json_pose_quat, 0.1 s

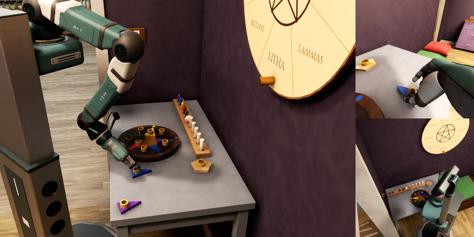R 173 -284 54, 58 -24 -78, -44 -89 -5, 23, tips 15 20 124, 15 73 125, 6 43 74. Base. Camera -519 -1061 782, 68 56 -46, 64 -77 1
{"arm": {"position": [0.173, -0.284, 0.054], "rotation": [0.051, 0.917, -0.223, 0.326], "gripper": 0.023, "thumb": [0.015, 0.020, 0.124], "index": [0.015, 0.073, 0.125], "middle": [0.006, 0.043, 0.074]}, "base": [0.000, 0.000, 0.000]}

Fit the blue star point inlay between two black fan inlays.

{"arm": {"position": [0.171, -0.284, 0.038]}}
